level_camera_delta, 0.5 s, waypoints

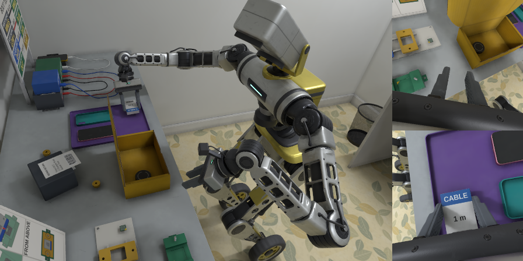R -233 781 1033, 18 88 -44, -93 0 -37, 53. L 23 646 529, -67 72 19, 27 0 96, 30. Base. Camera 817, 4 66 75, 100 -7 0

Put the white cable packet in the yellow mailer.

R524417404500501500492 L500500500 B500500500
